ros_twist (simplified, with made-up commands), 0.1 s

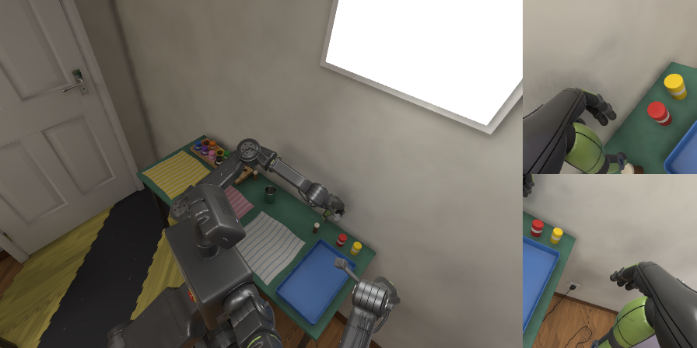R 339 -372 254, 0 0 -100, 100 0 0, 96, tips 15 -12 123, 21 106 124, 4 106 125, -13 107 122, -28 104 102. L 535 -56 124, 1 1 -100, -99 11 -1, 47, tips 14 -15 125, 24 -78 125, 6 -77 125, -10 -41 66, -21 -39 59. Base. Camera -120 -431 1076, 42 55 -72, 83 -56 5

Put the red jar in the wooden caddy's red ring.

right_twist: {linear: {x: 0.000, y: 0.000, z: 0.000}, angular: {x: 0.00, y: 0.00, z: 0.00}}
right_gripper: {position: 0.096}
right_thumb: {thumb_x: 0.000, thumb_y: 0.000, thumb_z: 0.000}
right_index: {index_x: 0.000, index_y: 0.000, index_z: 0.000}
right_middle: {middle_x: 0.000, middle_y: 0.000, middle_z: 0.000}
right_ring: {ring_x: 0.000, ring_y: 0.000, ring_z: 0.000}
right_little: {little_x: 0.000, little_y: 0.000, little_z: 0.000}
left_twist: {linear: {x: 0.047, y: -0.153, z: -0.002}, angular: {x: 0.02, y: 0.04, z: -0.30}}
left_gripper: {position: 0.047}
left_thumb: {thumb_x: 0.000, thumb_y: 0.000, thumb_z: 0.000}
left_index: {index_x: 0.000, index_y: 0.000, index_z: 0.000}
left_middle: {middle_x: 0.000, middle_y: 0.000, middle_z: 0.000}
left_ring: {ring_x: 0.000, ring_y: 0.000, ring_z: 0.000}
left_little: {little_x: 0.000, little_y: 0.000, little_z: 0.000}
cmd_vel: {linear: {x: 0.000, y: 0.000}, angular: {z: 0.00}}
